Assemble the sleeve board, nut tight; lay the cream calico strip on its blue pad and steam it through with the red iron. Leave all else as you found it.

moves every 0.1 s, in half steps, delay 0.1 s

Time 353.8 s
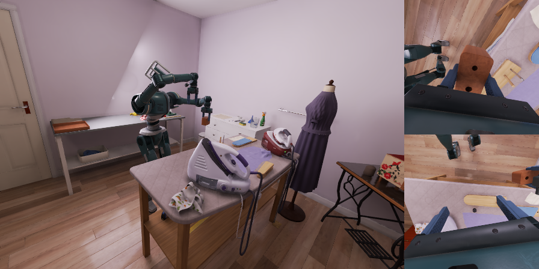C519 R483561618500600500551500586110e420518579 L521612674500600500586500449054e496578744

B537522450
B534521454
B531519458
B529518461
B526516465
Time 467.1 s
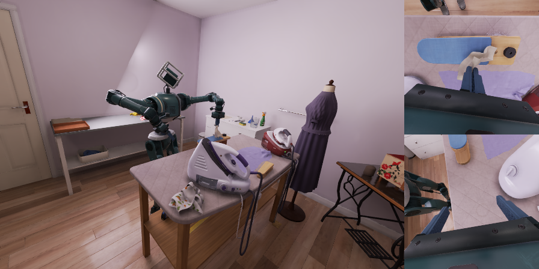C519 R449606525544580542568501426109e358546533 L541608610500600501586500551002e530552683

L453550472
L453550472
L452552473
L455546476497502500500
L456544474
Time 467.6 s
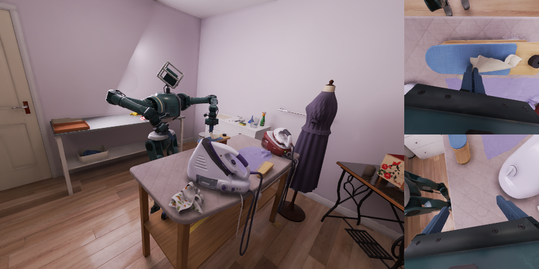C519 R449606525544580542568501426109e358546533 L528622602500600501586500551002e530557676

L459538477
L463534479
L467528483
L472526484e494506479
L479520488
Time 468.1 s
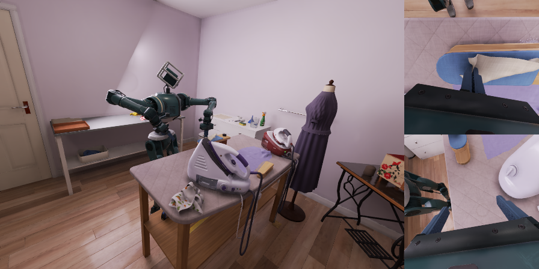C519 R449606525544580542568501426109e358546533 L517632596500600500586500550002e528562668

L485514490
L489510494
L494506498
hold
L498502499
hold
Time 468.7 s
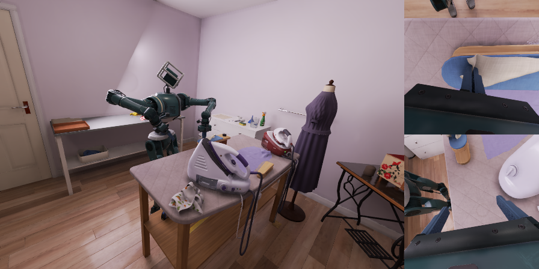C519 R449606525544580542568501426109e358546533 L515634595500600500586500550002e527563666

hold
L503496503
L508488506
L516474508
L524464512
L533452517
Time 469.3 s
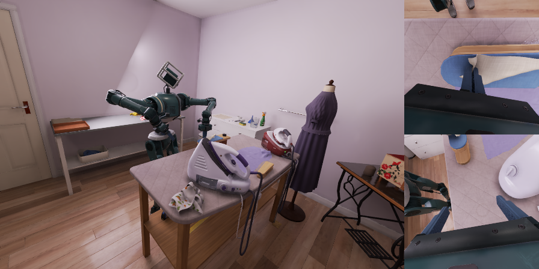C519 R449606525544580542568501426109e358546533 L516631596500600500586500550002e528562668

L542442524
L551434532
L557432534503500500500e502464538
L562428535
L560428534
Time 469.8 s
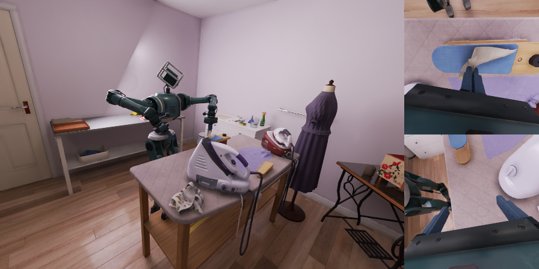C519 R449606525544580542568501426109e358546533 L530613604500600500586500550002e529553679

L559428536
L560430537
L559432538
L559436538
L562448544e495478522
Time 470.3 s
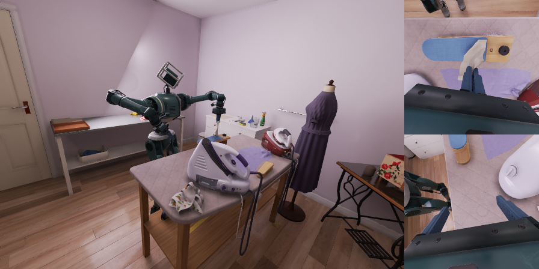C519 R449606525544580542568501426109e358546533 L544596613499600500587501550002e529548685

L566464549e497484523
L569480555
L566494552
L549500538
L531500525
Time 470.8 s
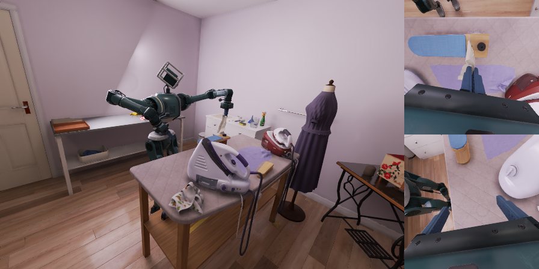C519 R449606525544580542568501426109e358546533 L562588627499600500587501550002e529546692

L514500511
L506500505
hold
hold
hold
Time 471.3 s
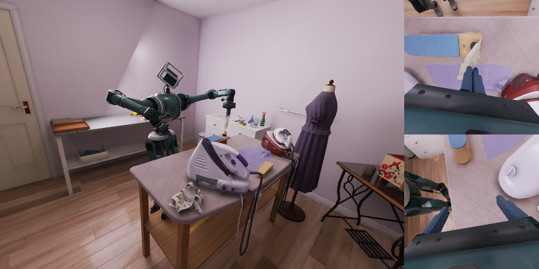C519 R449606525544580542568501426109e358546533 L566588630500600500587500550002e529546693

hold
hold
hold
hold
hold
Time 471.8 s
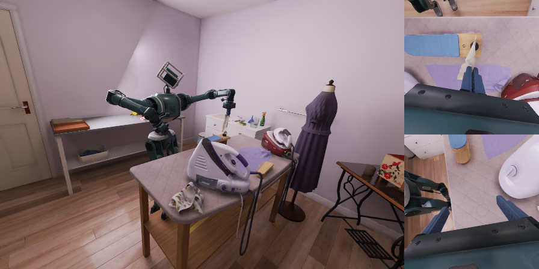C519 R449606525544580542568501426109e358546533 L566588630500600500587500550002e529546693

hold
hold
hold
hold
hold
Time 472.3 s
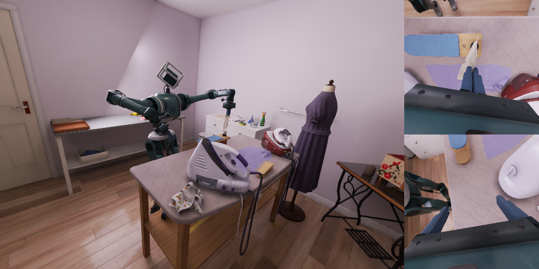C519 R449606525544580542568501426109e358546533 L566588630500600500587500550002e529546693

hold
hold
hold
hold
hold
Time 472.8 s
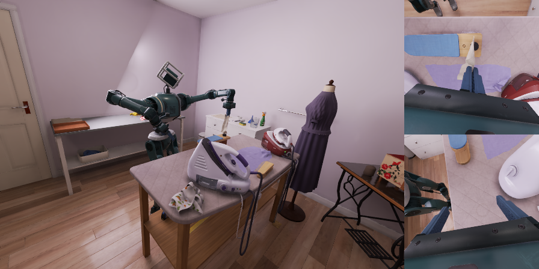C519 R449606525544580542568501426109e358546533 L566588630500600500587500550002e529546693

hold
hold
hold
hold
hold
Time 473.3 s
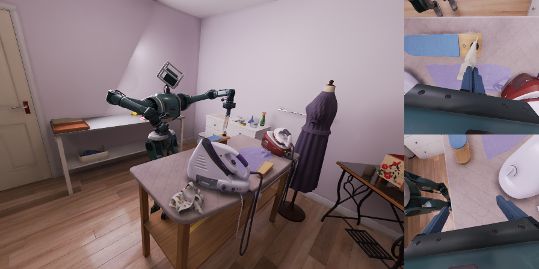C519 R449606525544580542568501426109e358546533 L566588630500600500587500550002e529546693

hold
hold
hold
hold
L492510494
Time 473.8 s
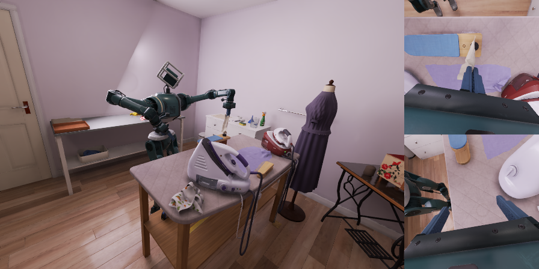C519 R449606525544580542568501426109e358546533 L566588630500600500587500550002e529546693

L484520484
L475528477
L467534470
L464536468e502506488
L460534467
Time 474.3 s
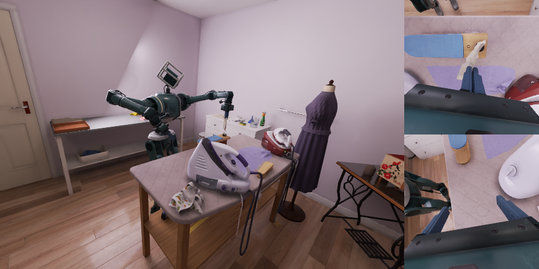C519 R449606525544580542568501426109e358546533 L561593626500600500586500550002e530549692

L456528466
L451526465
L451520465
L450516466
L459512471
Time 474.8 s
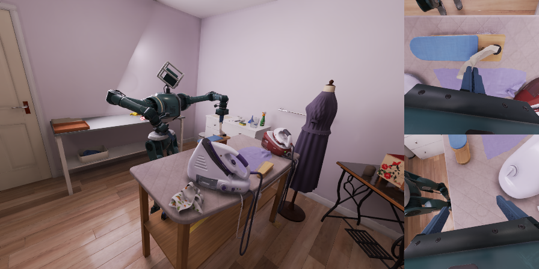C519 R449606525544580542568501426109e358546533 L549601616500600501586500550002e530550687

L471508479
L483504489
L493502496e498492496
hold
L500500500
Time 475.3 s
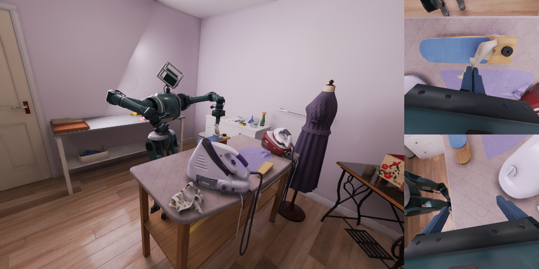C519 R449606525544580542568501426109e358546533 L542603611500600501586500550002e530550684

hold
hold
hold
hold
L492504494
L482512488
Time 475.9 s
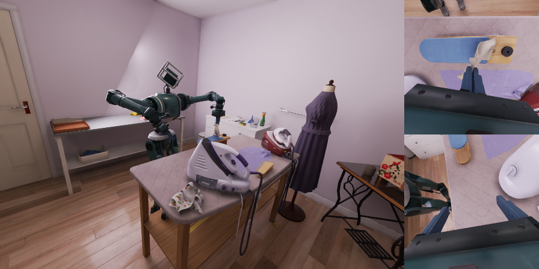C519 R449606525544580542568501426109e358546533 L542603611500600500586500550002e530550684

L468522476
L457530470
L453538466
L455542470
L456548474
